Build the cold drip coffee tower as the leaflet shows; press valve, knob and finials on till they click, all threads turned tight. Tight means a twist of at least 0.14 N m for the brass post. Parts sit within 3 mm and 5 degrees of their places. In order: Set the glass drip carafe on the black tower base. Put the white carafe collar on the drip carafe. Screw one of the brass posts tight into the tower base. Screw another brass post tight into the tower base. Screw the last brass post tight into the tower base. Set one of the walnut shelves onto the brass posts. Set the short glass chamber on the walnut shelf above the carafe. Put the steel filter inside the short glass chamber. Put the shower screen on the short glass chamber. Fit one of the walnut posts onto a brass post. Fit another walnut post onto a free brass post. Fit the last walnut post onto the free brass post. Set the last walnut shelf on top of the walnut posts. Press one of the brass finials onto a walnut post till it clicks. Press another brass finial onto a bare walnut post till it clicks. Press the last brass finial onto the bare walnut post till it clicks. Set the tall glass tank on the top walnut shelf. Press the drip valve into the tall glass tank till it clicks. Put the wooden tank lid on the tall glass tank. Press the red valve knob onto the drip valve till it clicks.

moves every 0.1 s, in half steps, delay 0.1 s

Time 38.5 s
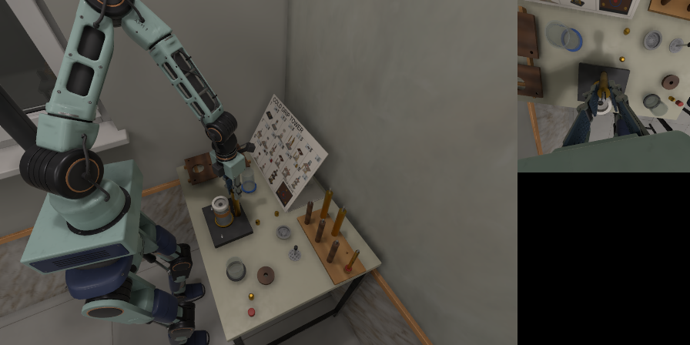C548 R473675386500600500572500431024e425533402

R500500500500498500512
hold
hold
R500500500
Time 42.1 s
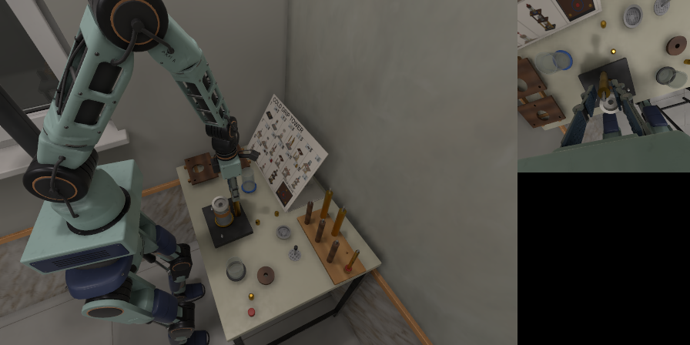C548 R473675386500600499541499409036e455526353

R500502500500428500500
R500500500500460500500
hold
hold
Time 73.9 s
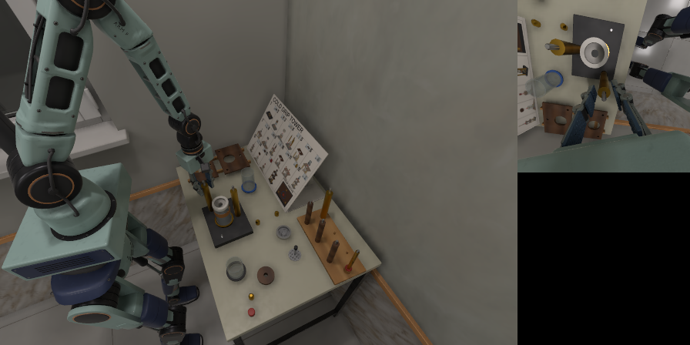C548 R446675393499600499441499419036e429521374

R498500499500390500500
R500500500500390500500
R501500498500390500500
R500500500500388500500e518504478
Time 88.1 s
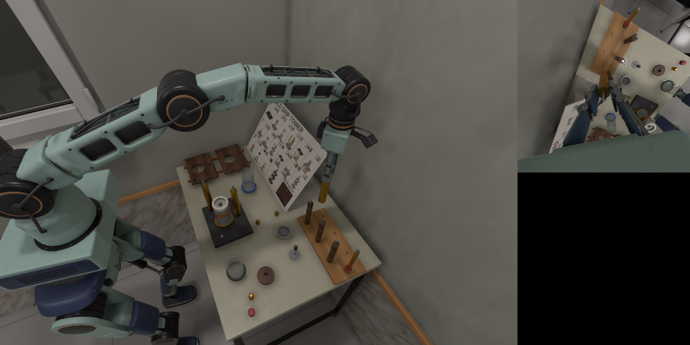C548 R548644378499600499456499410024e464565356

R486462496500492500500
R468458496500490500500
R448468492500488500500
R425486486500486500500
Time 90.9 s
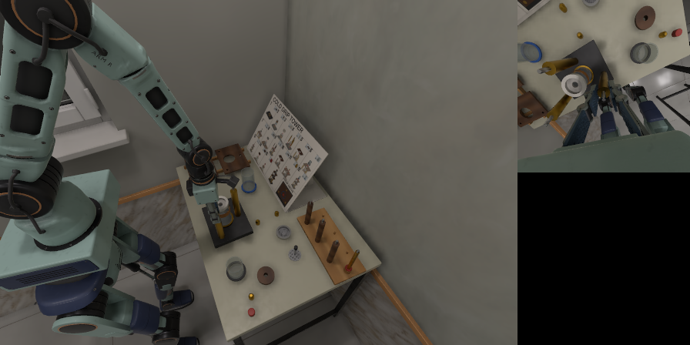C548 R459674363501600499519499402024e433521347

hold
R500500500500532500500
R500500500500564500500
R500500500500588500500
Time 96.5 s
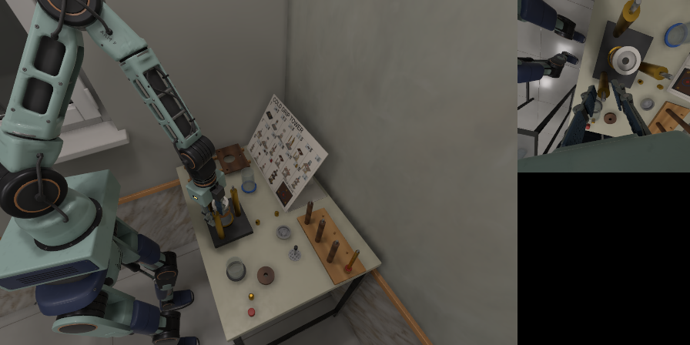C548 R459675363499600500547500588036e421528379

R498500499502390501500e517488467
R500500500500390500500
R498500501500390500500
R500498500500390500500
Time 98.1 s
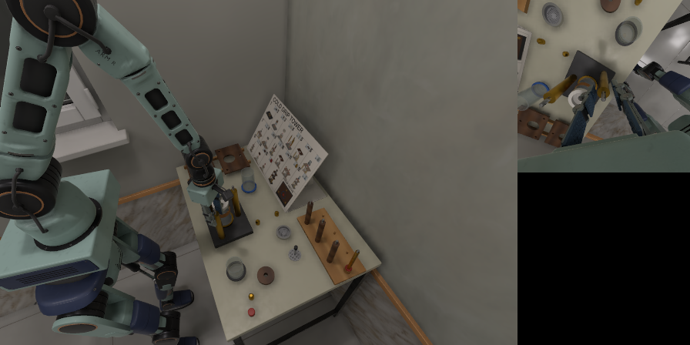C548 R459675363499600500474500403036e433522350

R500500500500428500500
R500500500500460500500
hold
hold
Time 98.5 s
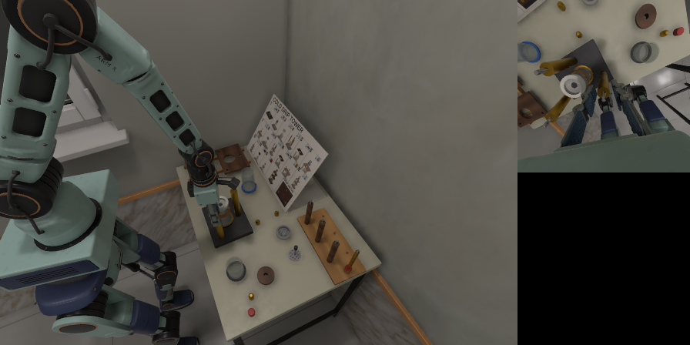C548 R459675363500600499519500402036e435522346

R500500500500502500478
hold
hold
hold
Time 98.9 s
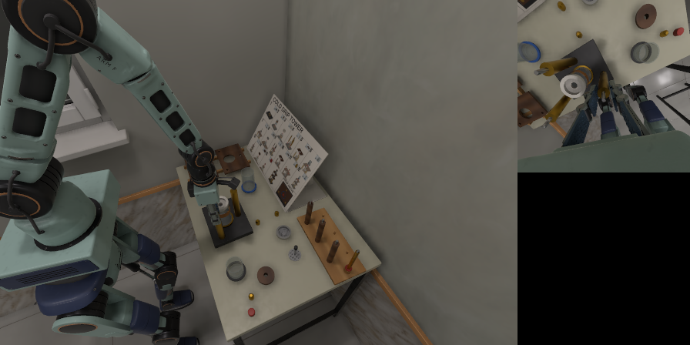C548 R459675363499600499518500402024e435522346

hold
hold
R500500500500504500500
R500500500500530500500
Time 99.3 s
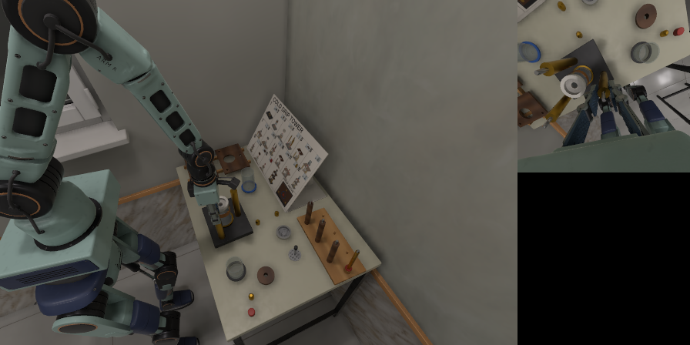C548 R459675363499600499518500402024e435522346

R500500500500562500500e492498523
R500500500500588500500
R500500500500604500500
R500500500500608500500
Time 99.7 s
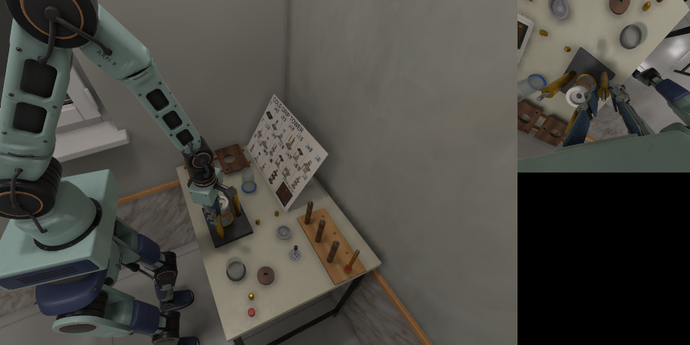C548 R459675363499600500457499410024e433522351

R500500500498610499500
R500500500498610501500
R500500500498610501500e486504536
R500500500498612501500
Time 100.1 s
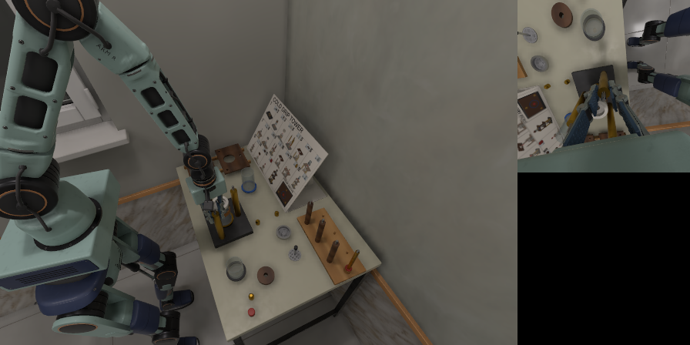C548 R459675363499600500407499462024e432522355

R500500500498608501500
R500500500499608502500e486506538
R500500500499610502500
R500500500499610502500
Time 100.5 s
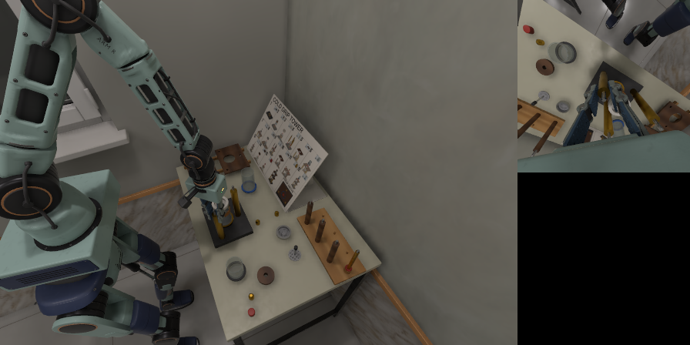C548 R459675363499600500415499553024e428523364

R498500499499610502500
R500500500499612502500
R500500500499610502500
R500500500499610502500e482514543
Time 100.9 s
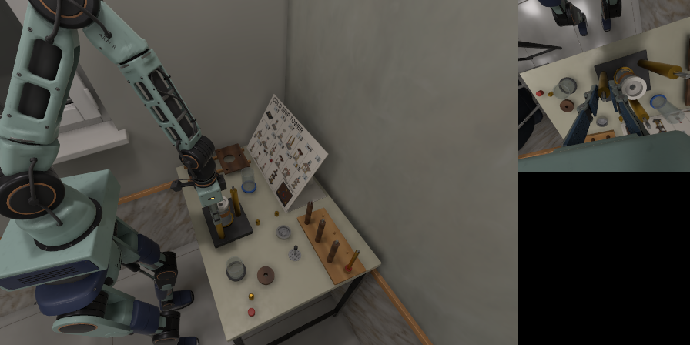C548 R459675363498600500483499599024e425525371

R500500500499610502500
R500500500498610499500
R498500499498612499500
R500500500498610501500
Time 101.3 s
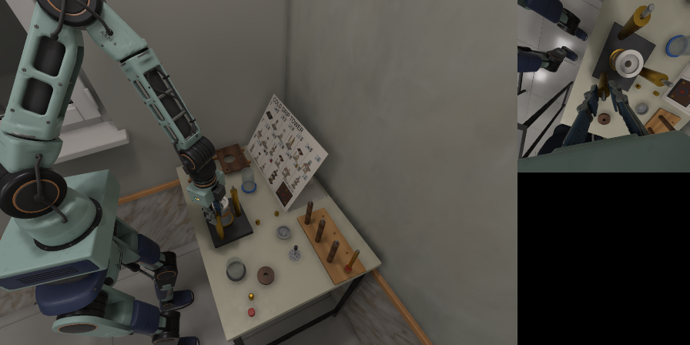C548 R459675363499600501562500578024e421528379

R500500500498610501500e478524546
R500500500498610501500
R500500500498612501500
R500500500498612501500
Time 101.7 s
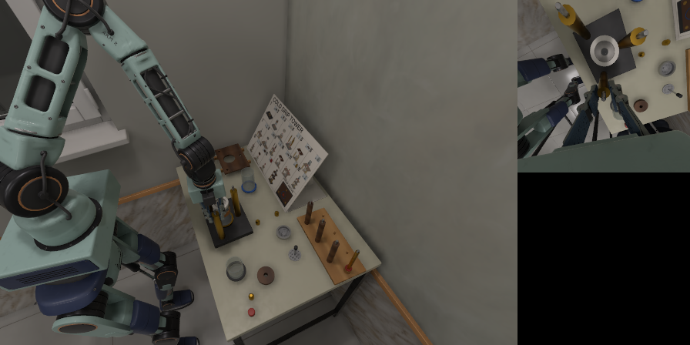C548 R459675363499600501600501506024e417532387

R500500500498612501500e481526539
R500500500499612502500
R500500500499610502500
R500500500499612502500e482526530
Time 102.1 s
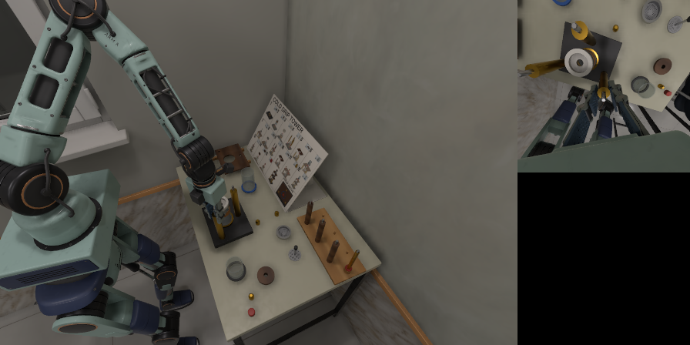C548 R459675363500600501571501429024e414537394

R500500500499610502500
R500500500498594499500
R500500500498574499500
R500500500500542500500
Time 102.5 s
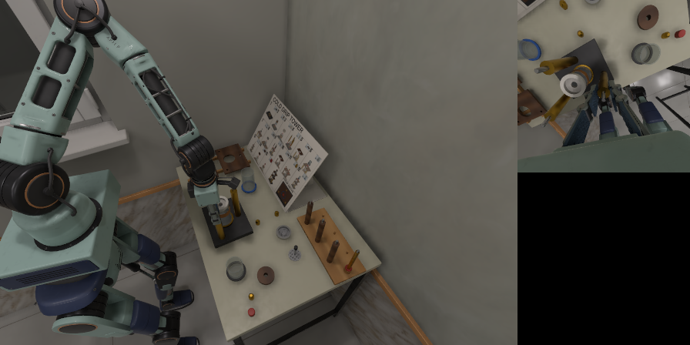C548 R459675363500600500514500401024e412540398

hold
hold
R500500500500500500512
hold
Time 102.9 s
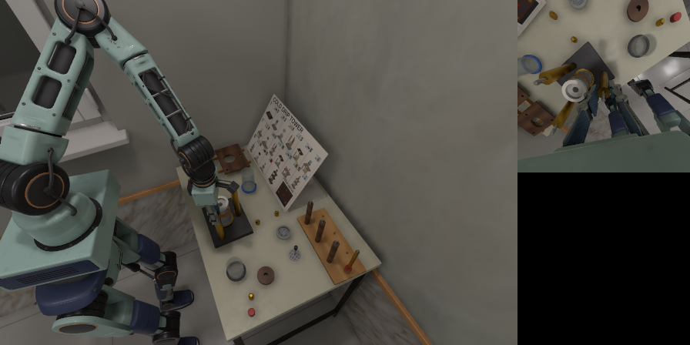C548 R459675363500600500502500400024e411541399

hold
hold
R500500500500496500500
R500500500500470500500e502500501
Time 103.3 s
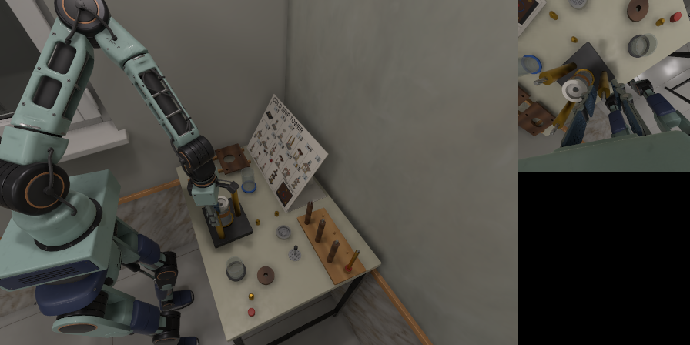C548 R459675363500600500503500400036e411541399

R500500500500438500500
R498500499500412500500
R500500500500398500500
R500500500500388500500e512480476
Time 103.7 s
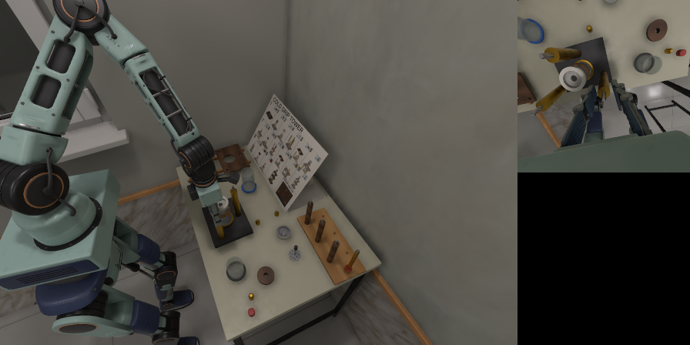C548 R459675363499600500559501419036e413538396

R500500500500386500500
R500500500500390500500
R500500500502388501500e516480471
R500500500502390501500
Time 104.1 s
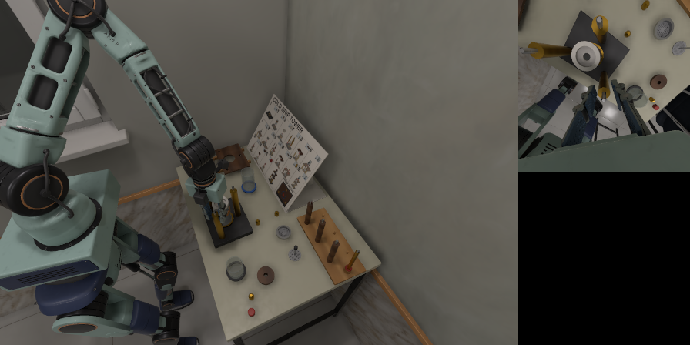C548 R459675363499600500600501491036e417534390

R500500500502388501500
R501500498500390500500
R500500500500388500500e515482469
R498498499502388501500
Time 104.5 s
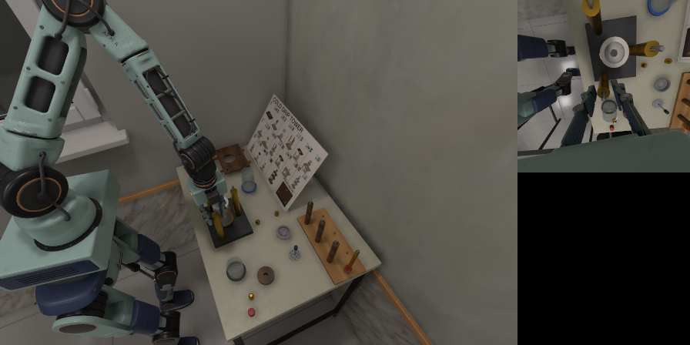C548 R459675363499600500572501569036e420529382

R498498499502390501500e517484465
R500500500500390500500
R500500500500390500500
R500500500502388501500
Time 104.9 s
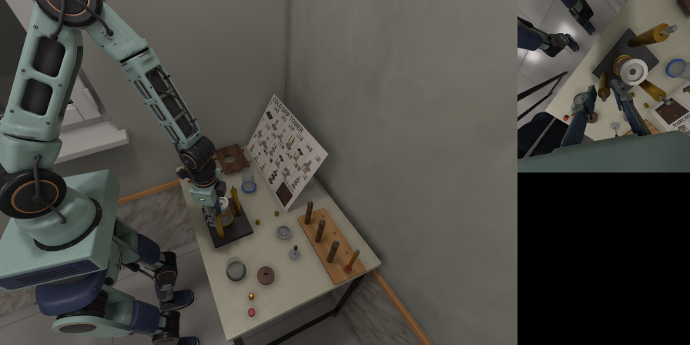C548 R459675363498600500497500600036e424526374

R500500500502390501500e516490465
R500500500500390500500
R500500500500390500500
R500500500502390501500
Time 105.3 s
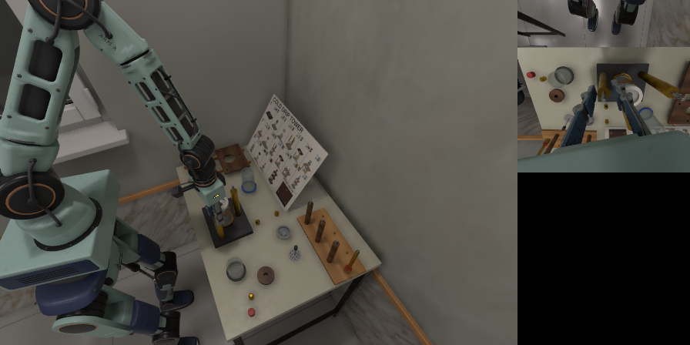C548 R459675363498600499423499564036e427524366

R502500501502390501500
R500500500500390500500e512494472
R500500500500392500500
R498500499502390501500
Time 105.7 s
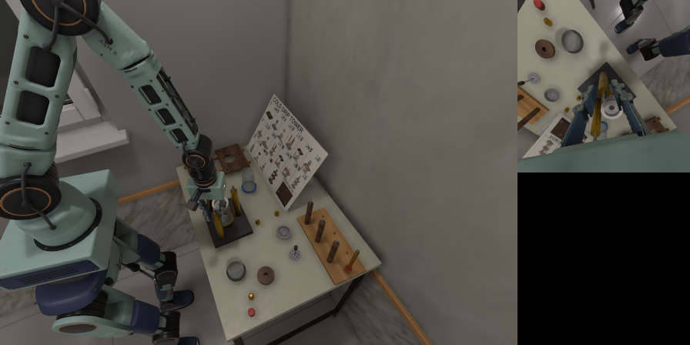C548 R459675363499600499400498495036e430523361

R500500500502388501500e512496472
R500500500502392501500
R500500500501390498500
R501500498501390498500
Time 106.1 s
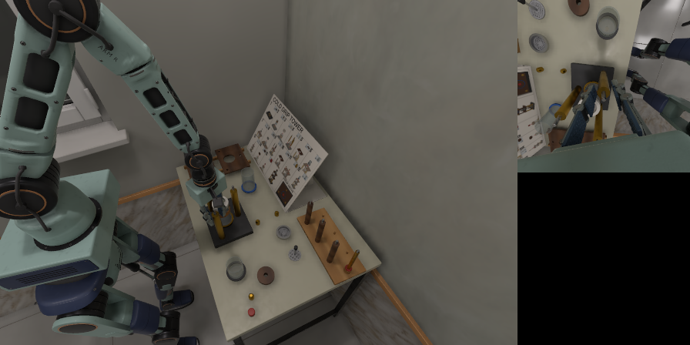C548 R459675363499600499446499416036e433522353

R500498500502394501500
R502500501502410501500
R500500500500428500500
R498500501500458500500
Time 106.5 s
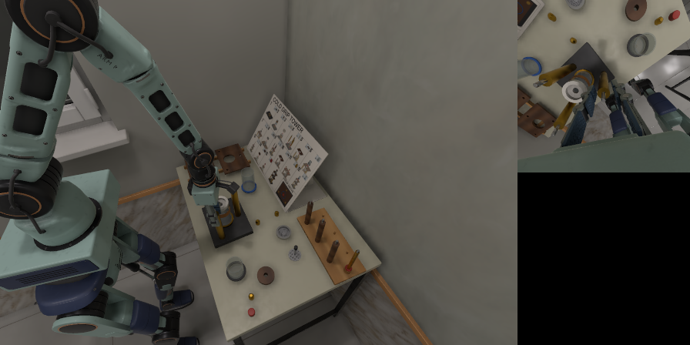C548 R459675363499600500507500400036e435522348

hold
hold
R501500498500502500478
hold
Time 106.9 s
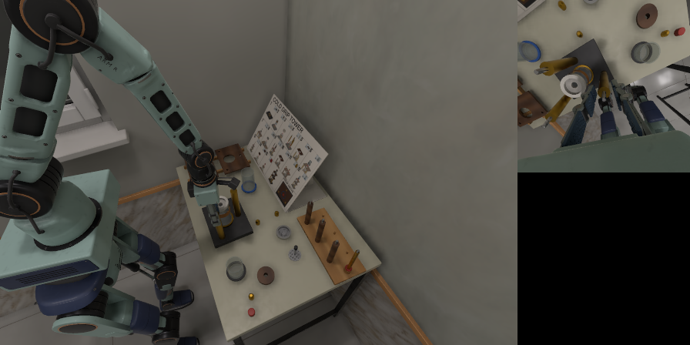C548 R459675363499600500519500402034e435522346

hold
hold
hold
hold
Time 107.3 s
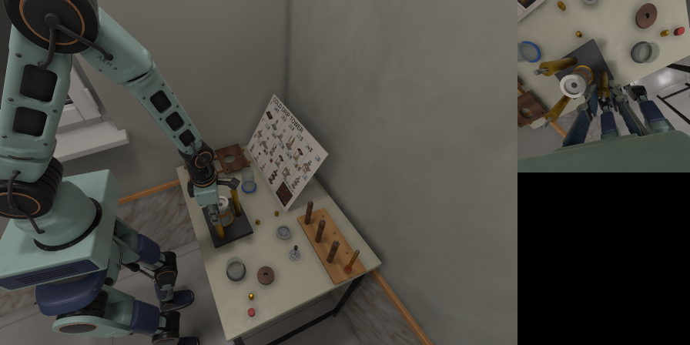C548 R459675363499600500518500402024e435522346

R500500500500504500500
R500500500500530500500
R500500500500560500500
R500500500500586500500
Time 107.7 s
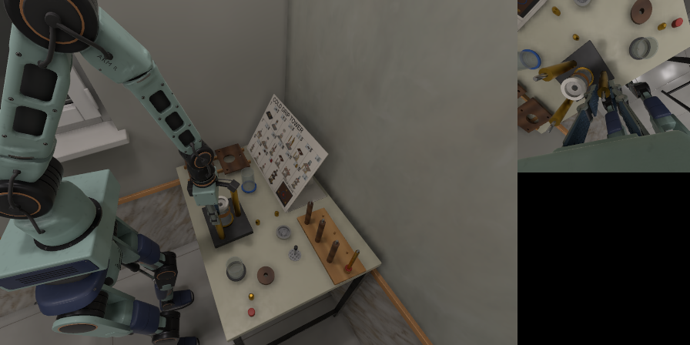C548 R459675363499600500496500400024e435522348

R500500500500602500500
R500500500498606501500
R500500500498610501500e486502538
R500500500498608499500
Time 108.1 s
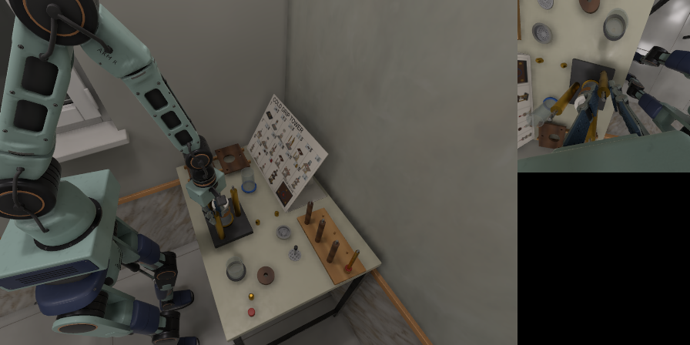C548 R459675363499600500432499427024e433522352

R500500500498606501500
R500500500498608501500
R500500500498608501500
R500500500499610502500e486506538
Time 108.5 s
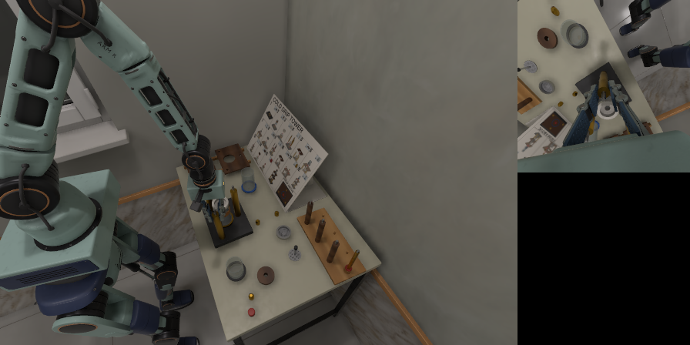C548 R459675363499600500401499511024e430523360

R498500499499608502500
R498500499499610502500
R498500499499610502500
R498500499499608502500
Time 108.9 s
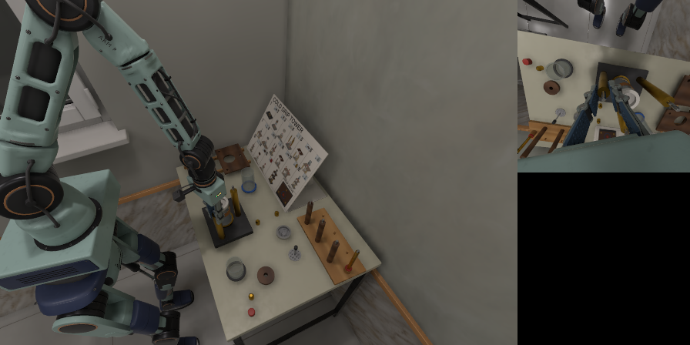C548 R459675363499600500441499581024e427524367

R498500499499608502500
R498500499499608502500e482514543
R498500499499610502500
R498500499499608502500
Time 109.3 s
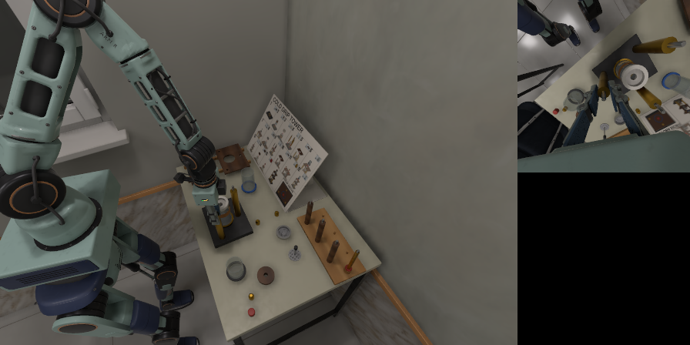C548 R459675363499600501519500598024e424526375

R498500499499610502500
R498500501498610501500e480520542
R498500501498610501500
R498500501498610501500e479524542
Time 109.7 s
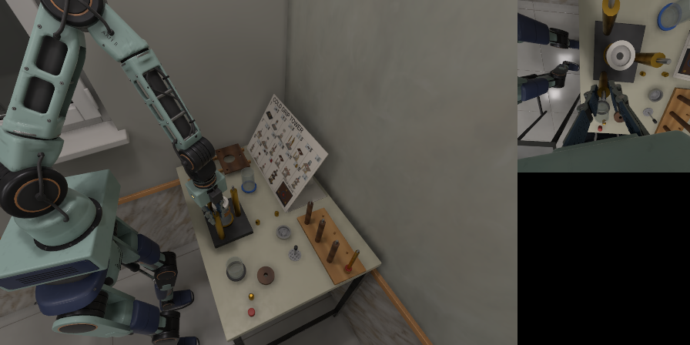C548 R459675363499600501580500560024e421529381

R500502500498608501500
R500502500499608502500
R500500500499608502500e482524537
R499502502499608502500
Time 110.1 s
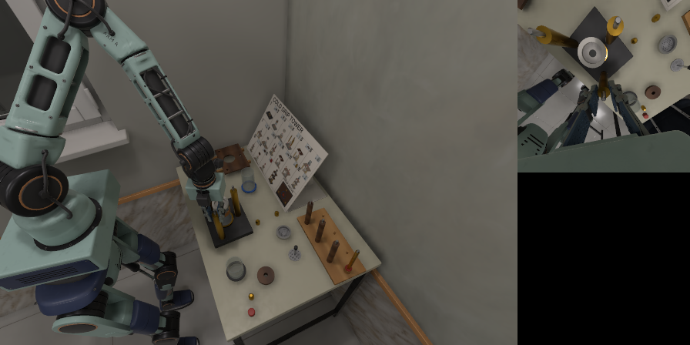C548 R459675363500600501598501482024e417533388

R499502502498610501500
R500502500499610502500
R500502500499608502500e487524527
R500502500500592500500
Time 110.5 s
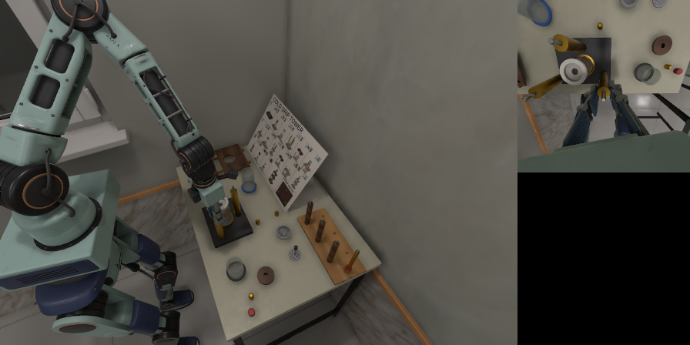C548 R459675363499600500554501416024e414538395

R500502500500576500500
R498502499500550500500
R498500499499528502500
R500500500499518502500
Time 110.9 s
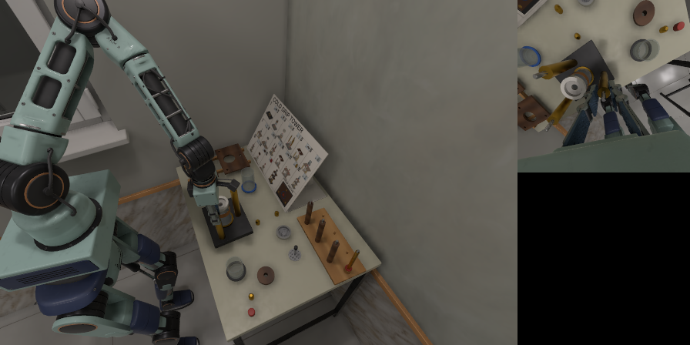C548 R459675363500600500511500401024e412541398

R500500500500516500500
hold
R498500499500506500500
hold
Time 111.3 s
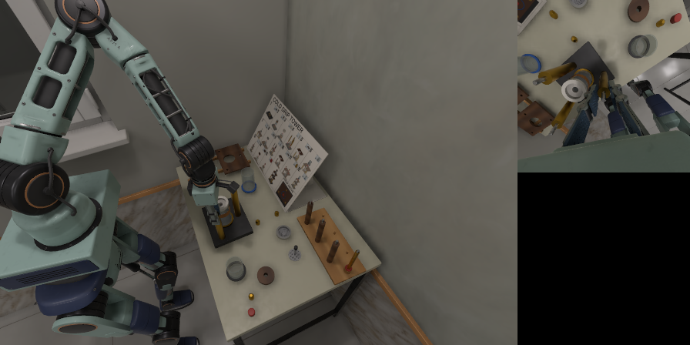C548 R459675363500600500503500400024e412541399

hold
R500500500500502500516
hold
hold
